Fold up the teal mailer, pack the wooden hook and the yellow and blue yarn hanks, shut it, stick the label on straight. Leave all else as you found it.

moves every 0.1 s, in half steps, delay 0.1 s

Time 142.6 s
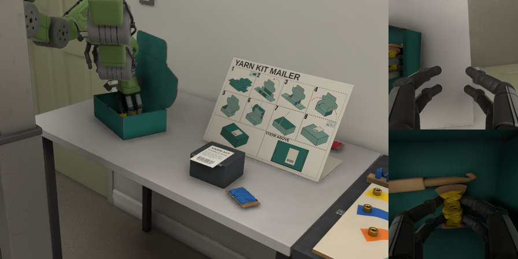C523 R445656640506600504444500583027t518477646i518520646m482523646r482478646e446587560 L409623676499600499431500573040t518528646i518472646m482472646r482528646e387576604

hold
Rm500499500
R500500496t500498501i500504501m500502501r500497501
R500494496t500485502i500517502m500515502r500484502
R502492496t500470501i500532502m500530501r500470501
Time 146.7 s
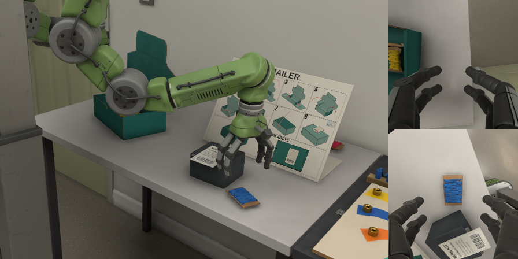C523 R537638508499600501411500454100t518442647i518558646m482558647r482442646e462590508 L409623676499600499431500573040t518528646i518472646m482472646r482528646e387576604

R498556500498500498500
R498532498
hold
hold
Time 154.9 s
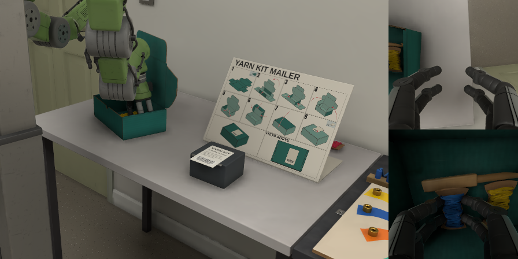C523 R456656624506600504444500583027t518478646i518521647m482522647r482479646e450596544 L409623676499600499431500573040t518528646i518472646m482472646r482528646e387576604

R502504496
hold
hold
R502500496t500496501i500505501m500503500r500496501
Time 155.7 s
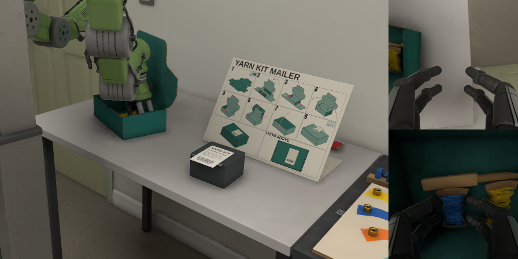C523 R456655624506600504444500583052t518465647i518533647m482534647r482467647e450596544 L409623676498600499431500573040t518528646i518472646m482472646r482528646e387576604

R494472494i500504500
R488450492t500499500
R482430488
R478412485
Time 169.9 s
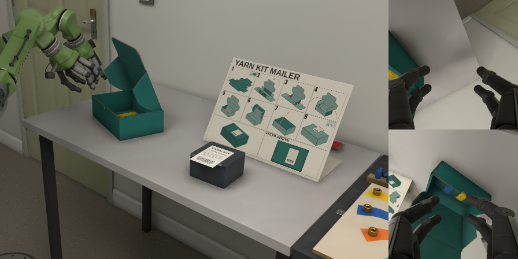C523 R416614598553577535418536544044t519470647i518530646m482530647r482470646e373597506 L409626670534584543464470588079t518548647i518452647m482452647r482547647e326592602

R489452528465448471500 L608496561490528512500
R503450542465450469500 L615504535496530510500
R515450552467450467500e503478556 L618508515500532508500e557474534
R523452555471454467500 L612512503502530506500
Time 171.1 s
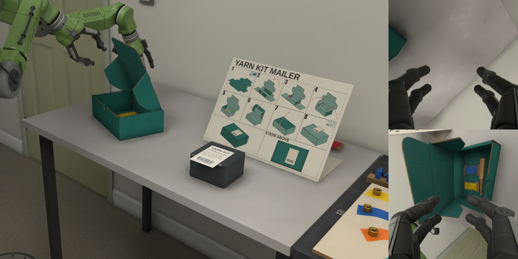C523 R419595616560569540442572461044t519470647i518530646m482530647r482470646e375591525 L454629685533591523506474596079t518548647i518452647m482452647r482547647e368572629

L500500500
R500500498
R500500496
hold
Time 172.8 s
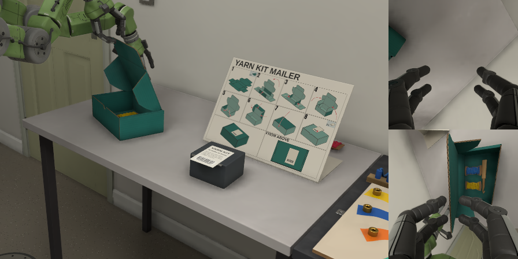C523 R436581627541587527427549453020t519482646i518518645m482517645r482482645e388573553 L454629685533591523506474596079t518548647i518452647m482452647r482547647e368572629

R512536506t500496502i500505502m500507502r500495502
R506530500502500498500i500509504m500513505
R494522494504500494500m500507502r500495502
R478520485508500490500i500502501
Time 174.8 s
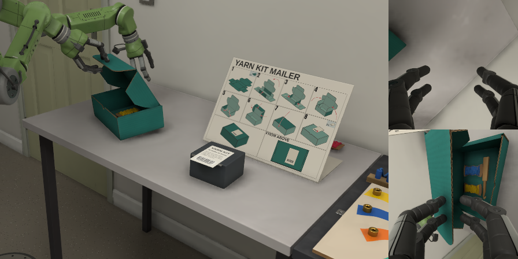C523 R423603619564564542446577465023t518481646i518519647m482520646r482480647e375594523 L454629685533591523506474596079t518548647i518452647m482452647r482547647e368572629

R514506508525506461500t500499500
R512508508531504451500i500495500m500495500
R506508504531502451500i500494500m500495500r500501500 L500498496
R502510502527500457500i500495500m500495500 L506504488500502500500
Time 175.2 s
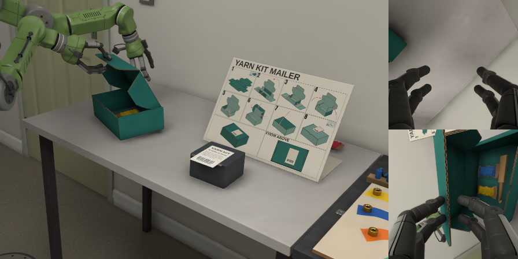C523 R425603620575547546460588476020t518479647i518515647m482516647r482480647e375597517 L454629685533591523506474596079t518548647i518452647m482452647r482547647e368572629

R502510502521500463500i500494500m500495500e500510486 L515512480e510488496
R504512502517500472500i500494500m500495500r500502499e500512492 L527524465500504500500e518488490
R506514504515500476500i500494500m500495500e500510498 L535530455e522492485
R506518504511500480500t500501500m500495500 L535534449500504500500e524496483
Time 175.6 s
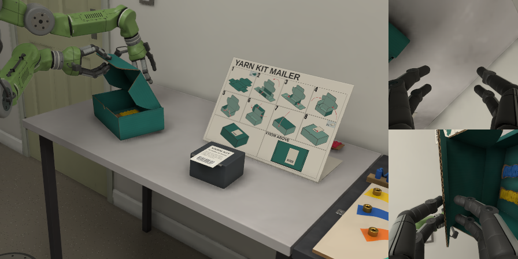C523 R427604621585512552489599494014t518478647i518508647m482510647r482478647e375600512 L458632681534591522508474596079t518548647i518452647m482452647r482547647e370570627

R508524504511500480500t500506498i500493496m500494497r500510497 L533528451
R508534504513500478500t500516494i500482489m500482490r500523491 L525522455500502498500
R508542504515500474500t500525489i500472481m500473482r500535483 L515514460500502498500
R502544502513500476500t500522490i500476483m500476483r500532483 L507512466
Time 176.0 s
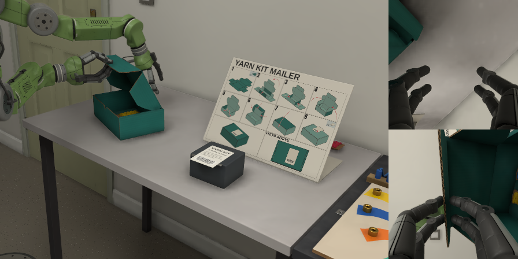C523 R429608623585494552505600504000t518482646i518499643m482500643r482483646e374602513 L465638671534591522510474596079t518548647i518452647m482452647r482547647e374570624

R496544498512500482500m500479485 L507508472
R492542494508500486500 L504504484
R490542492506500488500i500476483
R490540492504500492500i500475482m500478484r500530485
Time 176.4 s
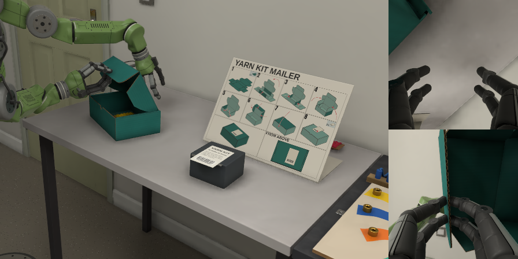C523 R429614623583478551518598512000t518484645i518498643m482498642r482484645e375603519 L466640665535591521510474596079t518548647i518452647m482452647r482547647e375571621

R492536492502500494500
R494528492t500519491i500474480m500476482
Rt500520490i500475481r500532483
R498504500
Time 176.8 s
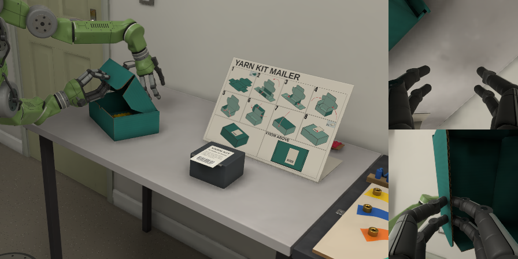C523 R427620622581470550525595516000t518485645i518499644m482499643r482485645e375603522 L466640665535591521510474596079t518548647i518452647m482452647r482547647e375571621

Ri500476482m500478484r500530484
L498496498i500499500
R500504500 L498484498
R500508500 L500468498i500498500
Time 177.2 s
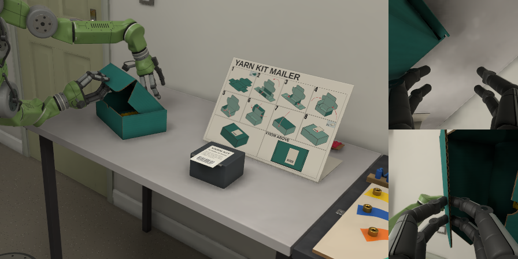C523 R427621622581471550525596516000t518485645i518499643m482499643r482485645e375603522 L467640665535591521510474596079t518548647i518453647m482452647r482547647e375571621

R500508500500502500500 L496440492500498502500
R500508500 L488416484i500499500
L465414463496500506500
L443422446494500508500
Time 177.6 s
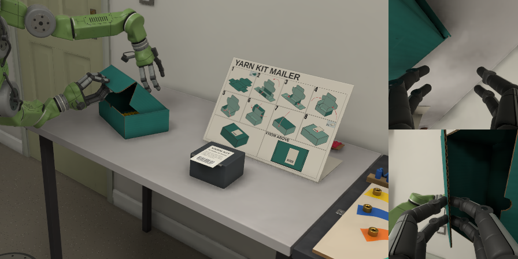C523 R427622622582470550525596516000t518485645i518499643m482499643r482485645e375603523 L466631664534592522509474596080t518548647i518452647m482452647r482547647e373571620

L432432442494500510500
L437442446494500510500i500501500
L453458459494500508500
L471474473496500506500
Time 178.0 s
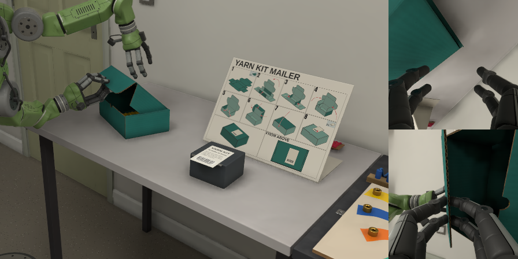C523 R427622622582470550525595516000t518485645i518499643m482499643r482485645e375603524 L455615654530594519511477597080t518548647i518452647m482452647r482547647e365573614

L486488486
hold
hold
hold
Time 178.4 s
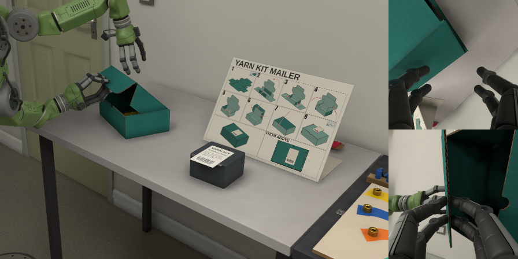C523 R427622622582470550525596516000t518485645i518498643m482499643r482485645e375603524 L449611649527595517512480597080t518548647i518452647m482452647r482547647e363573613

R500498498496500506500t500510496i500487493m500488493r500516493 L494510504494500498500
R500496498492500510500t500499500i500499500m500499500r500501500 L492520508490502494500
R502500502492500510500i500501500m500501500r500499500 L492516508
R504506504494500508500t500499500i500501500m500501500r500499500
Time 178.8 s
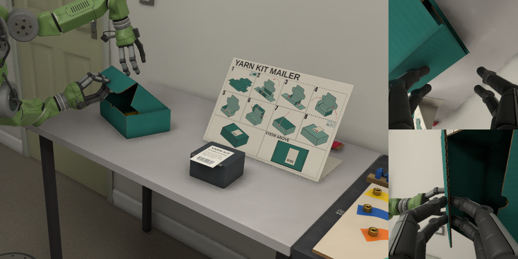C523 R427622622583475550521597513000t518484645i518499644m482500643r482484645e375603522 L449613650528595513512483598080t518548647i518452647m482452647r482547647e362574614

R508508506496500508500t500499499i500502499m500502499r500499499 Li500499500
R510510506494500510500t500498500m500502500r500499500
R508510504492500512500t500490501i500516501m500516502r500491501 Li500497500
R506512500490500516500t500486502i500523503m500522503r500488502 L498502498
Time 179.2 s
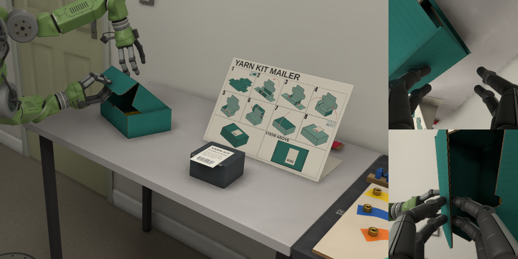C523 R428624623584481551516598510004t518482645i518501643m482501643r482482645e375603521 L448614651529595512512484598078t518548647i518454647m482452647r482547647e361574614

R504514496485500524500r500487502 L496502498i500496500
R504514496479500535500t500497501m500512502r500491501 L496504496i500496500
R502512498477500539500t500503500i500505501r500495500 L496504496
R500510500477500539500t500504499i500494499m500494499r500506499 L496502496i500495500
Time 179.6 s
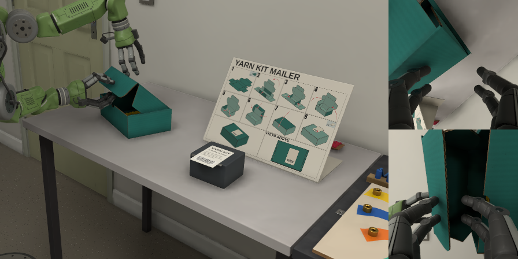C523 R430628623585502552498600499039t518469647i518523646m482523646r482468647e375603517 L448614651529595512512484598078t518548647i518454647m482452647r482547647e361574614

R498510498475500539500t500505499i500490498m500490498r500512498 L494502496
R498510494475500539500t500505499 L494504496
R496510492481500533500t500505499i500497499m500497499r500511498 L494504496
R496506494487500522500t500501501i500509502m500509502r500501501 L496502498i500499500
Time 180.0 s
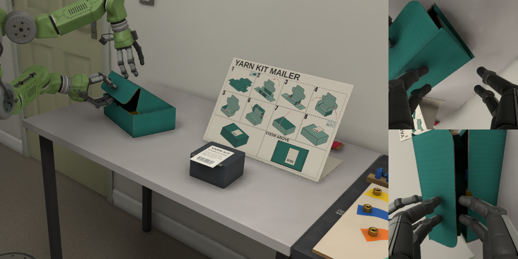C523 R430631622581530549474595484028t518473646i518517645m482517645r482472646e374601515 L447615650529595512512484598081t518548647i518450647m482452647r482547647e360575614

R496504496492500512500t500499501i500510502m500510502r500499502 Li500501500
Li500502500
Li500502500
Li500502500
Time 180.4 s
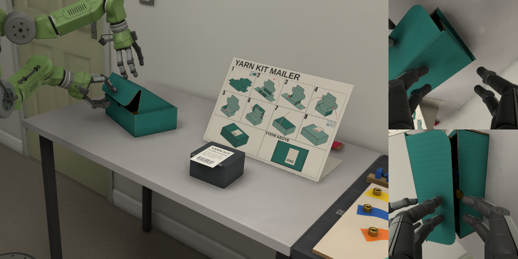C523 R429632621576545547461589477033t518475646i518524646m482524647r482474647e374600515 L447615650529595512512484598081t518548647i518450647m482452647r482547647e360575614

hold
hold
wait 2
L508502502500498500500
Rr500502500 L520506507500496500500
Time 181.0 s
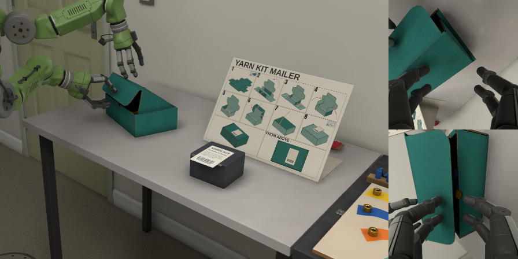C523 R429632621576545547461589477034t518475646i518525646m482525647r482473647e374600515 L447616650529595512512484598080t518548647i518452647m482452647r482547647e360575614

L536514517500496500500
Rr500502499 L549522523500496500500
L553528525
Rr500503499 L551530523
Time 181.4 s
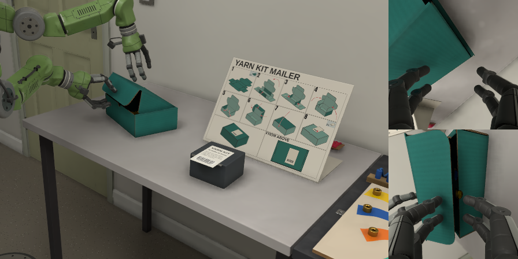C523 R429632621576545547461589477034t518475646i518525646m482525647r482473647e374600515 L455619654528595513509484598080t518548647i518452647m482452647r482547647e366573616

L538526517
L522520511
L510516506
L506514504
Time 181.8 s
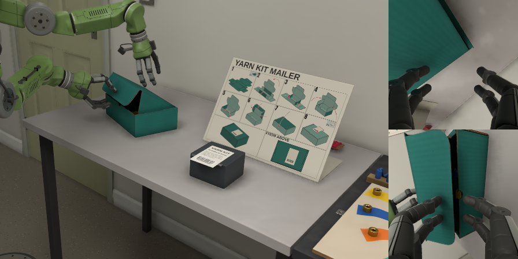C523 R429632621576545547461589477034t518475646i518525646m482525647r482474647e374600515 L463625657528595513509484598080t518548647i518452647m482452647r482547647e374569619

hold
Rr500503500 L500502500
hold
hold
R506506502498498502500 L496500498
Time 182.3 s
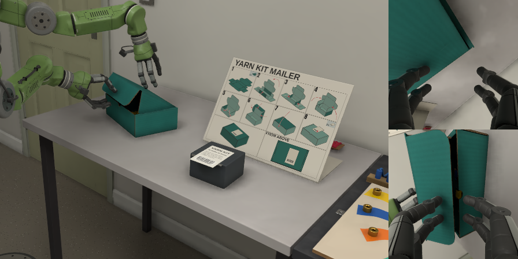C523 R429632621576545547461589477034t518475646i518525646m482525647r482475647e374600515 L464627658528595513509484598079t518548647i518452647m482452647r482547647e375568620

R514510506496496506500 L496500498500498500500
R520512509494494508500 Li500499500
R520510511492496510500
R520510511492498512500
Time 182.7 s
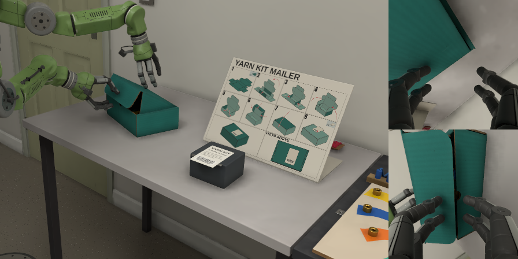C523 R431634622573549547459587474034t518475646i518525646m482525647r482477646e375600516 L463627658528595513508484598078t518548647i518454647m482452647r482547647e374569620

R516506512494498510500r500498500 Li500497500
Li500496500
R502498502498500502500r500496501 Li500494500
hold
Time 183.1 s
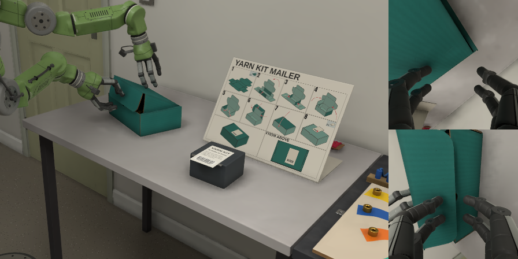C523 R434636624569556546454583469033t519476646i518525646m482525647r482477646e375600520 L464627658528595513508484598077t518548647i518455646m482452647r482547647e374569620

Rt500498501r500496501 Li500493500
L498500498t500503500i500490500m500497500r500503500
Rr500496501 L506498504502498498500t500508500i500483500m500492500r500509500
R502498502r500496501 L516494514504496494500t500513499i500475498m500487500r500514499
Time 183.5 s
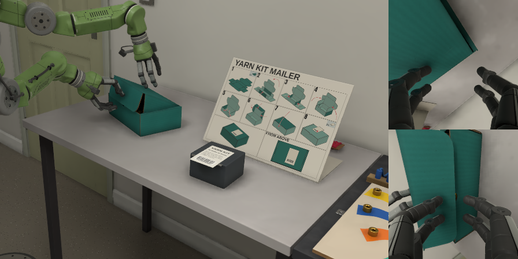C523 R434636624569556546453583469034t518475646i518525646m482525647r482476646e375600520 L463626658528595513508484598078t518548647i518455647m482452647r482548647e374569620

Rr500496501 L531492529508490490500t500512500i500473497m500488500r500512500
L543494541514484484500t500507500i500478496
L547504543517482478500t500503500i500487497r500503500
L543518539519482475500i500499500
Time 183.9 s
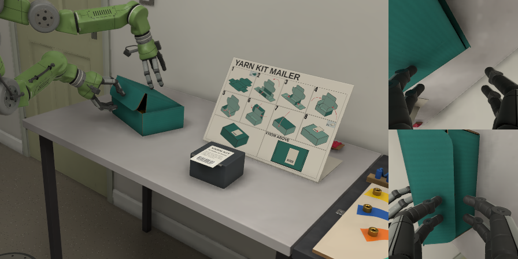C523 R434636625569556546453583469035t518474647i518525646m482525647r482473647e375600520 L468625662532593518502480598115t518562647i518431646m482439647r482561647e377566621

Rt500501500 L533534529514488482500i500509502
Rr500501500 L520542517510496488500i500513503
Rr500502500 L502540504i500513503
L486534494504500498500i500510502
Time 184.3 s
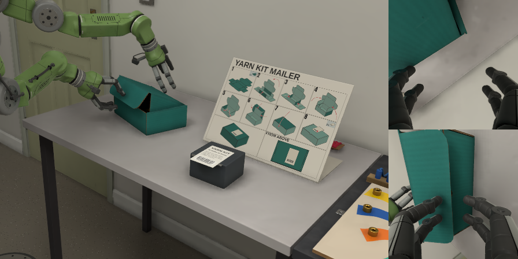C523 R434636624569556546453583469035t518474647i518525646m482525647r482472647e375600520 L478629670543585531488471595117t518563647i518430645m482438647r482563647e380566622

R498498498500498500500r500502500 L480528491i500507502
R496496496500496500500r500502499 L476528491
R494492496500496500500r500501500 L478520489
R492492494 L476512485i500495500
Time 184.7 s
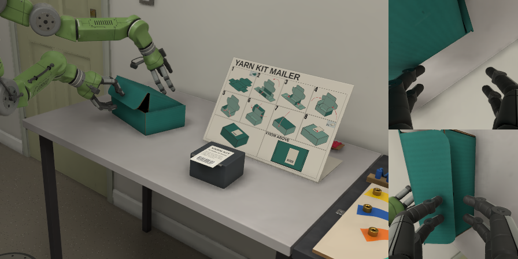C523 R434635624568556547454583469034t518475647i518525646m482525647r482476646e375600519 L476632669544584531487472595102t518563647i518445648m482438647r482563647e377570621

R490494492r500498501 L471510481i500492499
R490496492r500497501 L469510481i500489498
R490498494r500496501 L471510481i500487498
R492500496r500495501 L478512483i500486497
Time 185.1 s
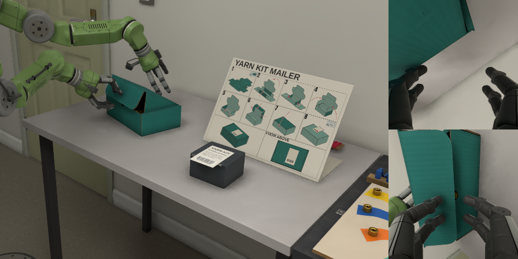C523 R432634623568556548454583468034t518475647i518525646m482525647r482478646e375600517 L472632667544584532487471595101t518563647i518447648m482438647r482563647e372575618

R496500498 L486512488i500485497
Rt500499500r500495502 Li500484496
Rr500495502 L492512494i500483496
Li500482496
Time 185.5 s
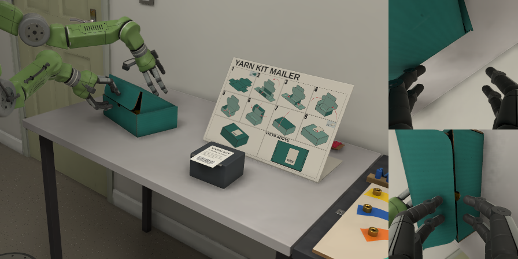C523 R431634622568556548454583468034t519475647i518525646m482525647r482476646e375600516 L470632665545584532487470595103t518563647i518444648m482438647r482563647e370577617

Rr500495501 Li500482496
Li500482495
Rr500495501 Li500482495
hold
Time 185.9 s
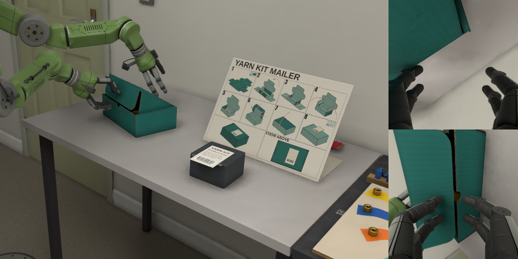C523 R431634622568556548454583468035t518474647i518525646m482525647r482475646e375600516 L469632665544584532487470595108t518563647i518440647m482438647r482563647e370577617

Li500483495
Rt500501500
Li500484494
R506500504
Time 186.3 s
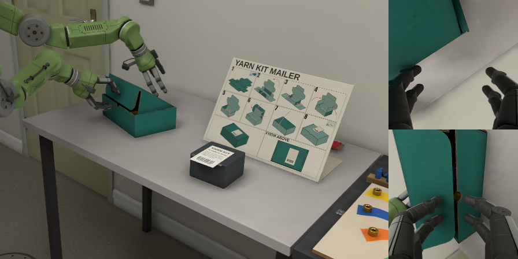C523 R431634622568556548454583468035t518474647i518525646m482525647r482474647e375600516 L469632665544584532487470595110t518563647i518437647m482438647r482563647e370577617

R512502508500496500500
R514506508500494500500
R514512508498496502500t500499500 Li500487496
R510518504498496504500
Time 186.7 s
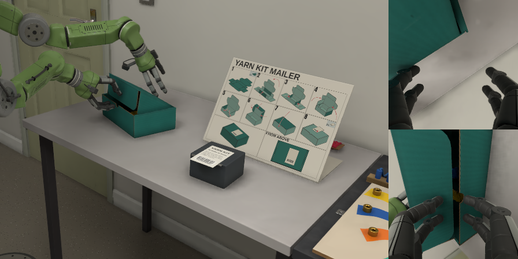C523 R432635623567556549455583467033t519476646i518525646m482525647r482474647e375600516 L469632665544584532487470595112t518563647i518435646m482438647r482563647e370577617

R504522500496498504500t500498500 Li500488496
R498524498496500504500r500498501
R496522498496500506500
R498516498r500499501 Li500490497
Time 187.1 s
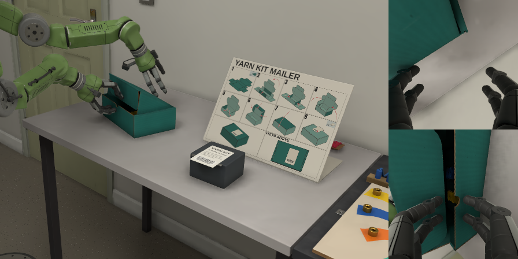C523 R433639623565558549454581465034t519475646i518525646m482525647r482472647e375600517 L469632665544584532487471595113t518563647i518434646m482438647r482563647e370577617

Li500493498
Rr500499500 Li500495499
Rr500499500 Li500497499
Li500498500
Rr500499500 L498498496500502504500t500495500i500508501m500505500r500495500
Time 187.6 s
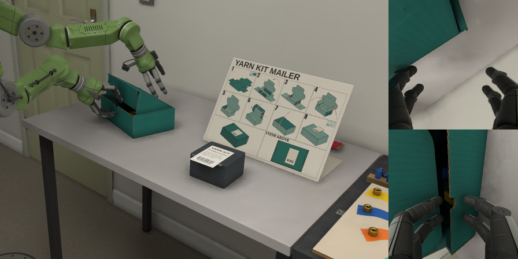C523 R433641623564560548452580464035t519475646i518525646m482525647r482473647e375600517 L469633665544584532487471595117t518563647i518431645m482438647r482563647e370578617

Rr500500499 L500486494498502506500t500489500i500515502m500511500r500490500
L492466488494506512500t500490500i500515501m500511500r500489500
L471452475487512520500t500493500i500513501m500510500r500490500
Rt499499501r500501500 L451448461481516525500t500496500i500505500m500504500r500496500
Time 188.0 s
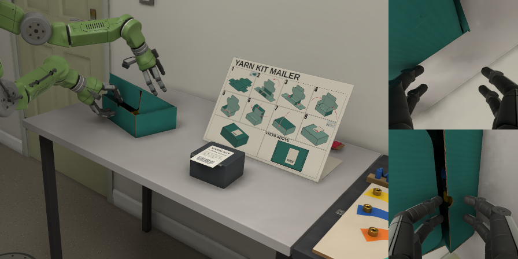C523 R433641623564560548452580464034t519475646i518525646m482525647r482474646e375600518 L469630664540587529490472596094t518554647i518444647m482447647r482554647e371575617

Rt500500501 L437452454481516523500t500496500i500504500m500503500r500497500
Rt500501500 L433460452486512518500t500503500i500505500m500506500r500494500
Rr500500501e500502502 L435470454t500493500i500517498m500520498r500480498e463506481
L449486461t500481498i500527495m500531495r500468495
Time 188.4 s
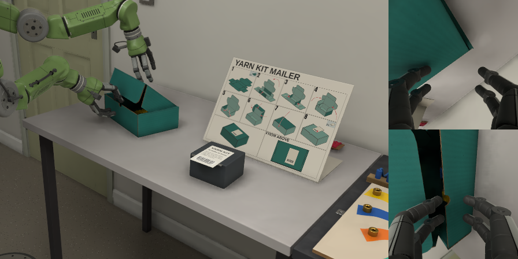C523 R433641623563560549452580464035t518474647i518525646m482525647r482476646e375600517 L457620655530594515503483598078t518550647i518456647m482452647r482548647e368574616

Rr500497501 L465504475t500498500i500489500m500494500r500506500
R498500498500502500500r500496501 L480516487i500476502
R496500496500506500500r500494501 L488520490i500468502
R492498494 L490522490i500473500r500508500
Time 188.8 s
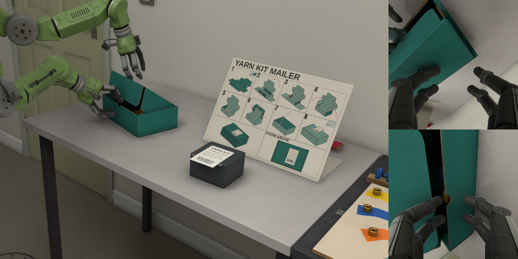C523 R433641623564560548452580464034t518475647i518525646m482525647r482478646e375600517 L450619650528595515504483599055t518542647i518471645m482466646r482534646e362576613

R488492492t500498500r500493501 L488526488i500475499
R482488488r500491502 L486532488i500475499
R476484487t500497501r500490502 L488538488i500475499
R474482487t500495501r500489502 L488542490i500477499
